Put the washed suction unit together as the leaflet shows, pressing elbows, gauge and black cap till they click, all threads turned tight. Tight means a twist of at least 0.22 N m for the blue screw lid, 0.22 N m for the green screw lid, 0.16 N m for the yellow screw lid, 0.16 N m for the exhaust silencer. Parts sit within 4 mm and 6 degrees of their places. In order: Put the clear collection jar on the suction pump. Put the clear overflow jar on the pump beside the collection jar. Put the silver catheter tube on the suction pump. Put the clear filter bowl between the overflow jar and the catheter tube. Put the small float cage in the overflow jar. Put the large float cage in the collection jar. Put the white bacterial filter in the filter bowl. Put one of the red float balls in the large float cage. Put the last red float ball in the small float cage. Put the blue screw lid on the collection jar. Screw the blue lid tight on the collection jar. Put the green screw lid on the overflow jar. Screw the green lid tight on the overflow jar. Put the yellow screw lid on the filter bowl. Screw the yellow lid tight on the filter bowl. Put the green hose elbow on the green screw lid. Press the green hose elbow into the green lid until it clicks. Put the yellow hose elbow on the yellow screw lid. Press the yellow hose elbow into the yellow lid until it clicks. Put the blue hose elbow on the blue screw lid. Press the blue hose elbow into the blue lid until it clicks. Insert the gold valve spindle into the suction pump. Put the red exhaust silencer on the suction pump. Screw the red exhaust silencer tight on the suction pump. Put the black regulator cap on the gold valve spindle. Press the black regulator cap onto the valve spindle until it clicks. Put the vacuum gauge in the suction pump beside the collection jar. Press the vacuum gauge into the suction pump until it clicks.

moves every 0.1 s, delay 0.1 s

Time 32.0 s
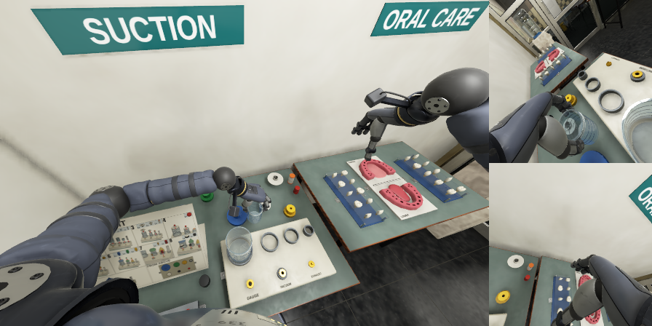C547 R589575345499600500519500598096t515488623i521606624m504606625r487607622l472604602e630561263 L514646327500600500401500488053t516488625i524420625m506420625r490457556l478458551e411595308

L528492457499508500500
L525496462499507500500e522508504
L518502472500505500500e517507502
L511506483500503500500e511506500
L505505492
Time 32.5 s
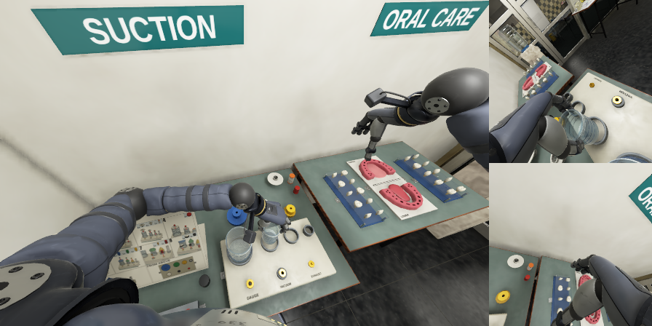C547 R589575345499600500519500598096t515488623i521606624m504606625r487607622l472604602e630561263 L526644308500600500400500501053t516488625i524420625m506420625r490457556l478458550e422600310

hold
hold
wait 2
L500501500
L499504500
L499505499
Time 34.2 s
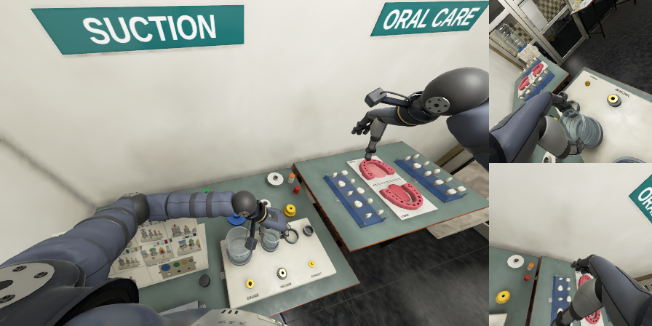C547 R589575345499600500519500598096t515488623i521606624m504606625r487607622l472604602e630561263 L527651307500600500400500501053t516488625i524420625m506420625r490457556l478458550e423603307

L500505500
L500505499
L500505499
L499505500
L499504500
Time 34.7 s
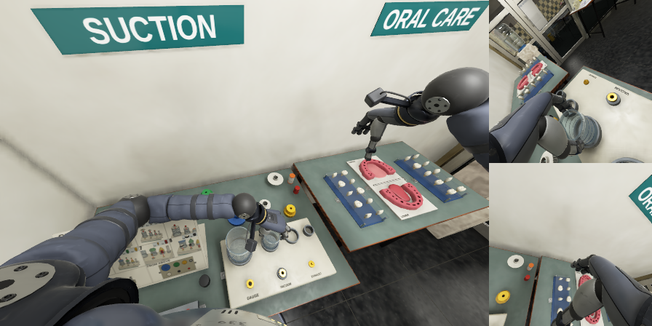C547 R589575345499600500519500598096t515488623i521606624m504606625r487607622l472604602e630561263 L527654307500600500400500501053t516488625i524420625m506420625r490457556l478458550e424604306

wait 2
Lt500489499i499505500m500505500
Lt500498500i500501500m500501500
L500500500t500501500i500499500m500499500
Lt500502500i500498500m500498500
Lt500503500i500497500m500497500
Lt500506500i500494500m500494500r500501501l500501501
Lt500507500i500492500m500492500r500501502l501503503
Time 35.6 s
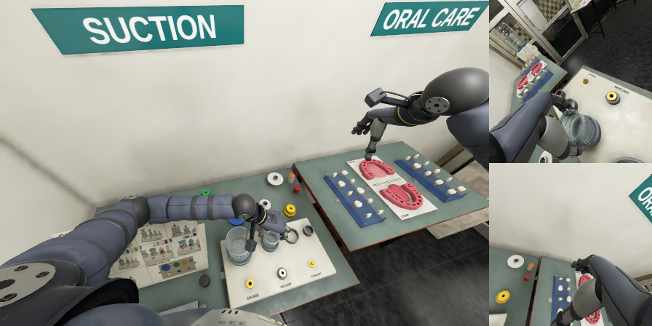C547 R589575345499600500519500598096t515488623i521606624m504606625r487607622l472604602e630561263 L527655307500600500400500501058t515491625i524417625m506417625r490457556l478458550e423604306

Lt500505500i500494500m500494500r500502506l500501504
Lr500501504l501502504
Lr500501507l501501505
Lr500501505
Lr500501503l500499503
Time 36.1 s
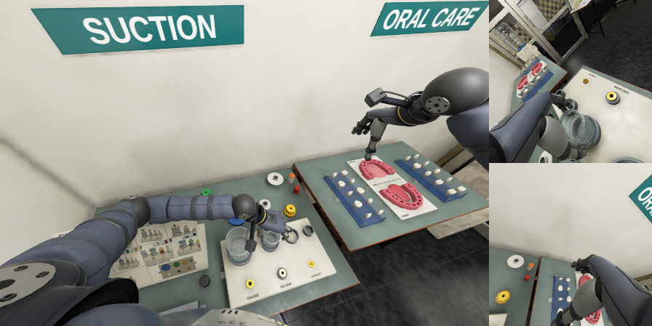C547 R589575345499600500519500598096t515488623i521606624m504606625r487607622l472604602e630561263 L527655307500600500400500501072t515497625i524410625m506410625r490459562l479461556e423604306

L500497500r500500502l500500502
L500489500r500500501
L500482500
L500479500
L500475500
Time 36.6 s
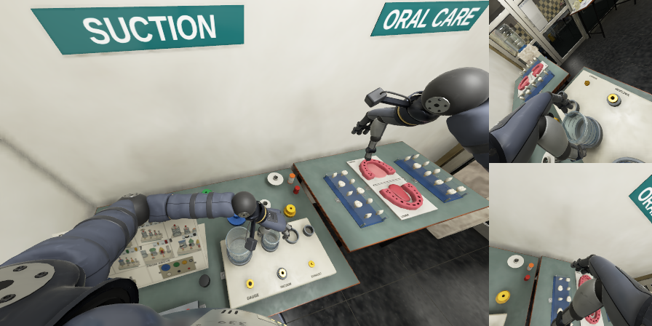C547 R589575345499600500519500598096t515488623i521606624m504606625r487607622l472604602e630561263 L527651307500600500400500501073t515497625i524410625m506410625r490460566l479461559e423603307

L500468500
L500462500
L500459500
L500461499
L500469500
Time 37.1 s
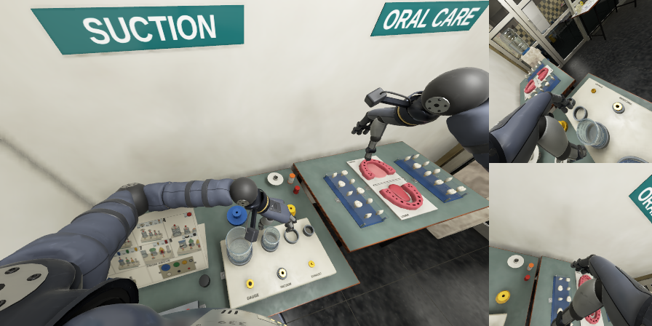C547 R589575345499600500519500598096t515488623i521606624m504606625r487607622l472604602e630561263 L527633307500600500400500501073t515497625i524410625m506410625r490460566l479461559e424597312

L500481500
L500491500
hold
hold
hold
